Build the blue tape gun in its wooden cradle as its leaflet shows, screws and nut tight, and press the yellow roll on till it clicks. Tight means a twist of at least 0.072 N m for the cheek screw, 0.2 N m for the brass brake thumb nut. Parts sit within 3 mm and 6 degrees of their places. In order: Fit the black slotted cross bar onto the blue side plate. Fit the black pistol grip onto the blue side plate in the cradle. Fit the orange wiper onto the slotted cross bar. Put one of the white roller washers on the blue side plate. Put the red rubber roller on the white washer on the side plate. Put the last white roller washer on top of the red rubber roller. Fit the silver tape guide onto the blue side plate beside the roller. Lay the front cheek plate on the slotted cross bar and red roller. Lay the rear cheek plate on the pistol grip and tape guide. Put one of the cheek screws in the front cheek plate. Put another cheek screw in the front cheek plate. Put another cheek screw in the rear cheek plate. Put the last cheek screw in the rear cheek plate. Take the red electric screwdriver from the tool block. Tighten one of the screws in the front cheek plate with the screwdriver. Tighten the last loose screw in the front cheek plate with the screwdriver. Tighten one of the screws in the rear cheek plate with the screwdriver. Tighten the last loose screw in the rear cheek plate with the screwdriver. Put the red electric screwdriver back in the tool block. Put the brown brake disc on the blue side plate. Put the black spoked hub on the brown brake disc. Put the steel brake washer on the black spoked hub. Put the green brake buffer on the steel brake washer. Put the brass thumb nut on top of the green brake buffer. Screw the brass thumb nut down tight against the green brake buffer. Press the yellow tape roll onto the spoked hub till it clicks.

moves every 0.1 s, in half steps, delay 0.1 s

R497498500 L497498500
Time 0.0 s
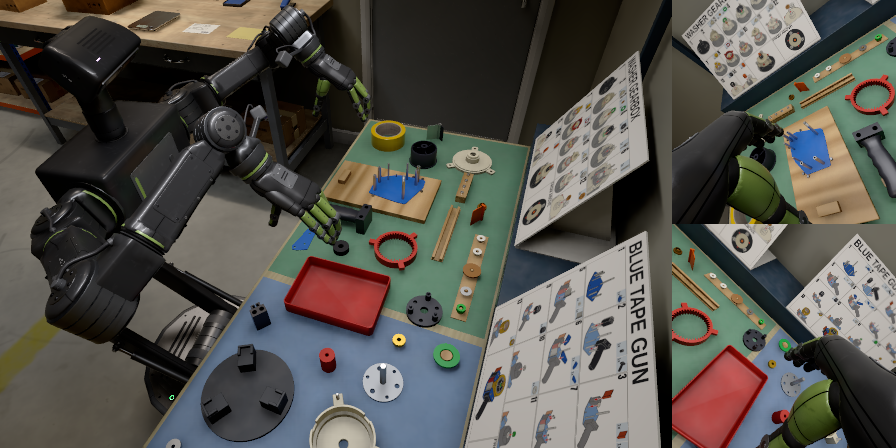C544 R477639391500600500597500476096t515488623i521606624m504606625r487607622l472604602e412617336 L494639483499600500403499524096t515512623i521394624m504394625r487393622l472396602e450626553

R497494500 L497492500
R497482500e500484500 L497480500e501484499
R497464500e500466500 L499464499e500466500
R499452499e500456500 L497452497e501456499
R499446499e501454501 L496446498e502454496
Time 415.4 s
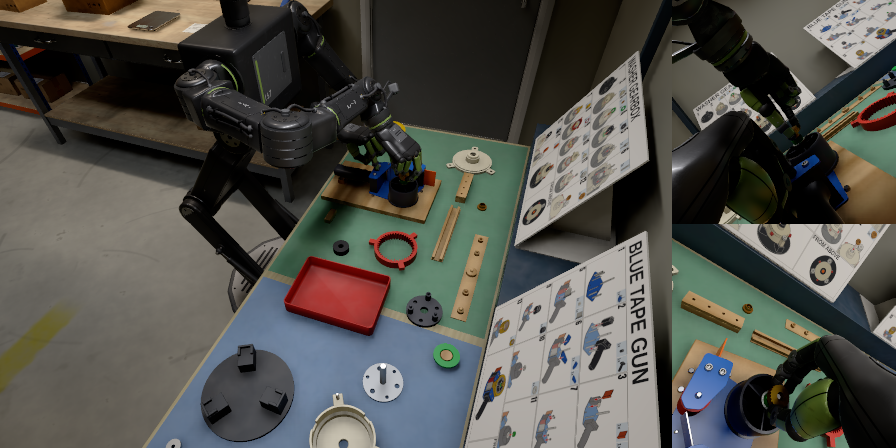C544 R532676470501600501573500432018t515530624i524562625m506562624r490542556l478541552e473614423 L517682486551575459441566547000t521456580i518455623m506456574r490460566l478462560e505684586

R499496499499588501500e548468569
R499496499500566500500
R499496499500536500500
Rt503516496i499495499r500501499l500501499
hold
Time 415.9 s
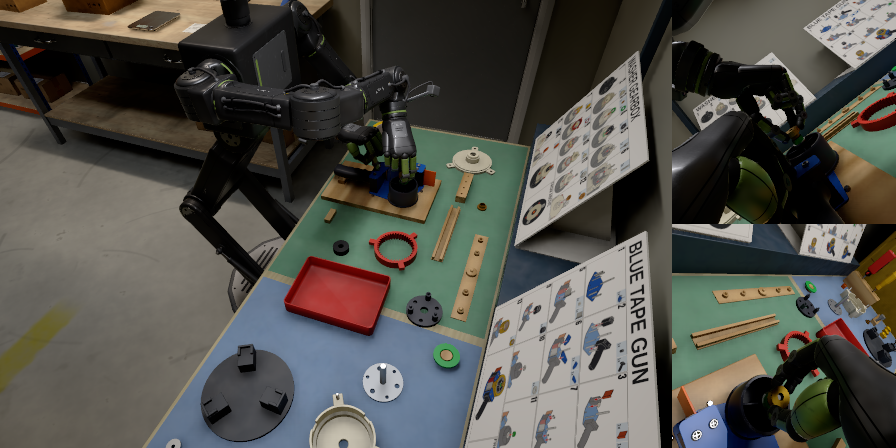C544 R532676470500600500512500401018t513529624i524561625m506562625r490542556l478541552e484611437 L517682486551575458441566547000t521456580i518455623m506456574r490460566l478462560e505684586

hold
hold
hold
hold
hold
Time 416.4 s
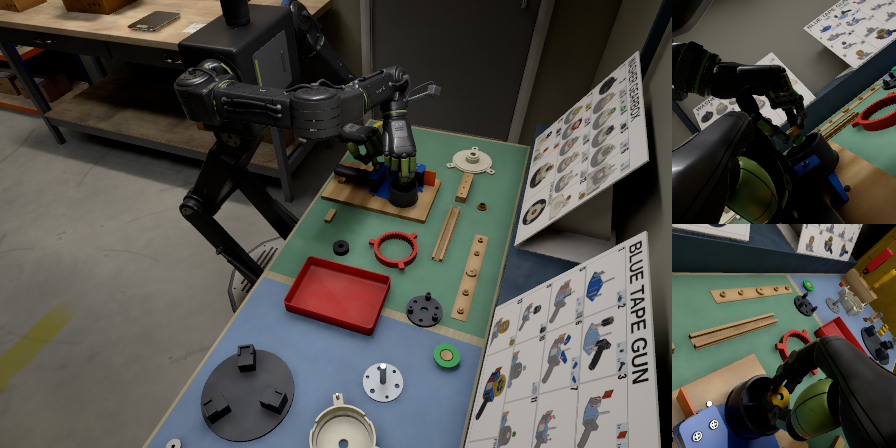C544 R532676470500600500512500401018t514530624i524561625m506563625r490543556l478542551e484611437 L517682486551575458441566547000t521456580i518456623m506456574r490460566l478462560e505684586

hold
Rt504515496i498494498
hold
hold
hold
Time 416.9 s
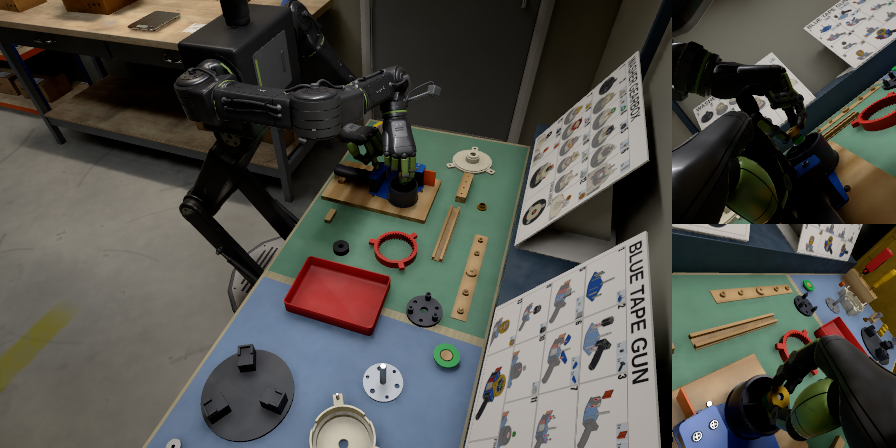C544 R532676470500600500512500401018t514529625i523562625m506563625r490543556l478542551e484611437 L517682486551575458441566547000t521456580i518455623m506456574r490460566l478462560e505684586

hold
hold
hold
hold
hold
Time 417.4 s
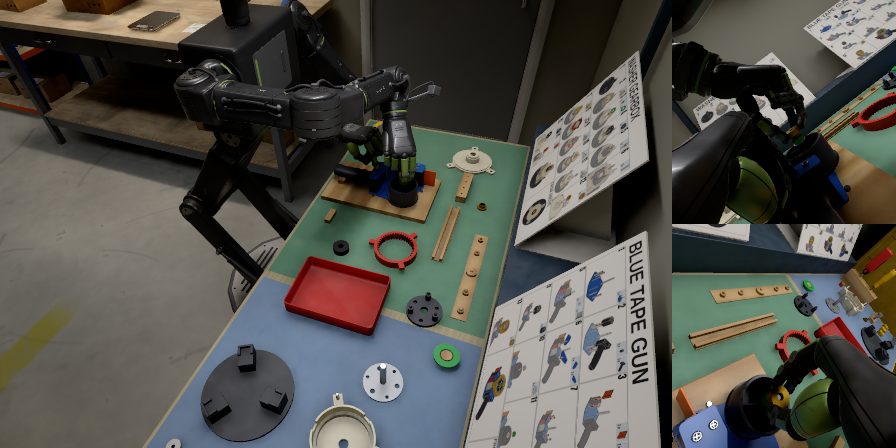C544 R532676470500600500512500401018t515529625i523562625m506563625r490543556l478542551e484611437 L517682486551575458441566547000t521456580i518456623m506456574r490460566l478462560e505684586

hold
hold
hold
hold
hold
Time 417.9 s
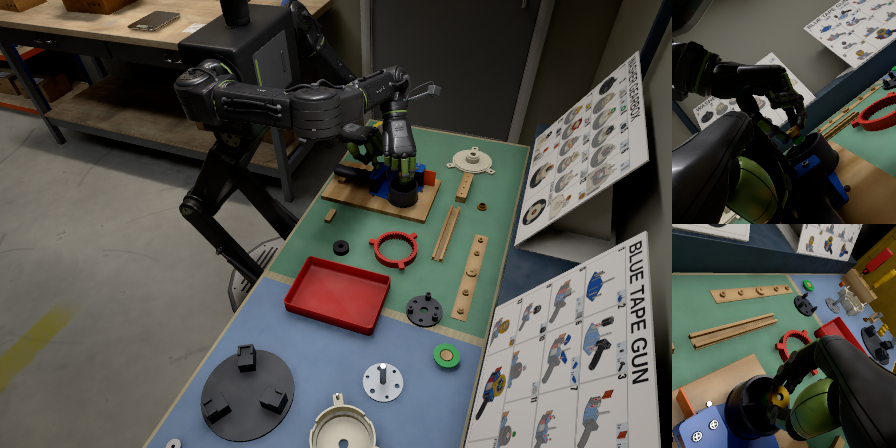C544 R532676470500600500512500401018t515529625i523562625m506562625r490543556l478542551e484611437 L517682486551575458441566547000t521456580i518455623m506456574r490460566l478462560e505684586

hold
hold
Rt502516496m500496499
hold
Rt501514496i500494498m500497499
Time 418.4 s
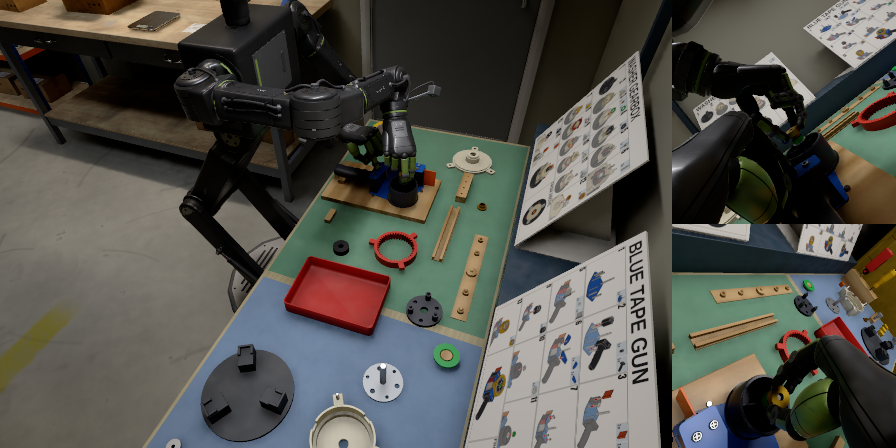C544 R532676470500600500512500401018t515529625i523562625m506563625r490543556l478542551e484611437 L517682486551575458441566547000t521456580i518455623m506456574r490460566l478462560e505684586

Rt501506498i500497499m500498499
Rt500499500i500501500m500500499
Rt500497500i499503500m500503500
Rt500496500i499505500m500505500
R499498501t501495499i500508500m500507500r500499502l500499501
Rm500504500r500498506l501497503
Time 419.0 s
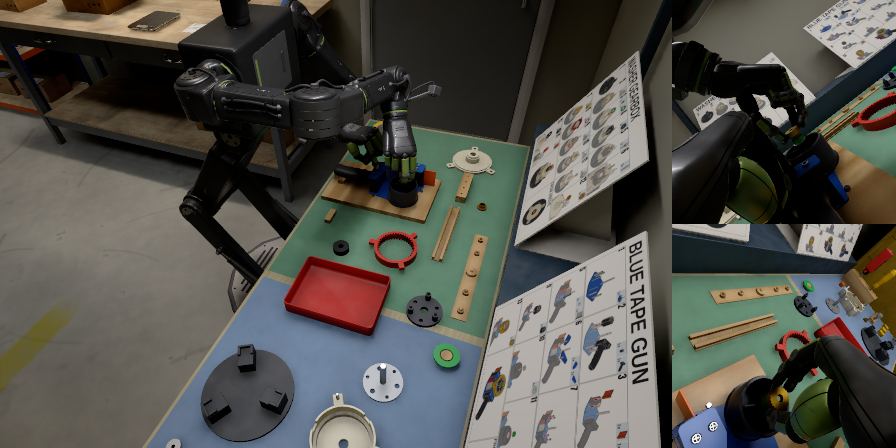C544 R532675470500600500512500401027t514525625i523566625m506567625r490543556l478542551e484611437 L517682486551575458441566547000t521456580i518456623m506456574r490460566l478462560e505684586

Rt500499500i501503500r500499505l501498506
Rr500499503l501498505
R499498501500478500500t500501500m500501500r500500502l500500502e492484491
R500498500500448500500r500500502l500500502e481458482
R499498499500422500500r500500502
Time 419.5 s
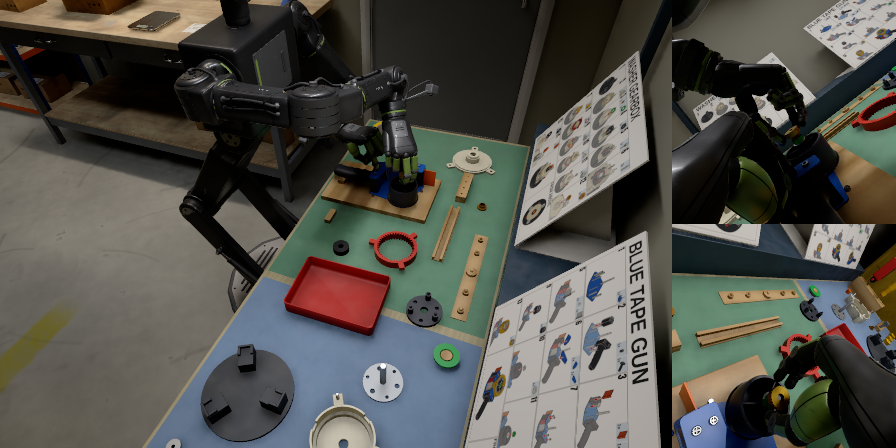C544 R532675470500600500523500403032t515523624i524570625m506570625r490541562l478539556e483609436 L517682486551575458441566547000t521456580i518455623m506456574r490460566l478462560e505684586

R497500500501402501500r500500502
R496500498501392501500r500500502l500500502
R499498499500390500500r500500502
R497498500500392500500e427500436
R497500500501394501500r500499501
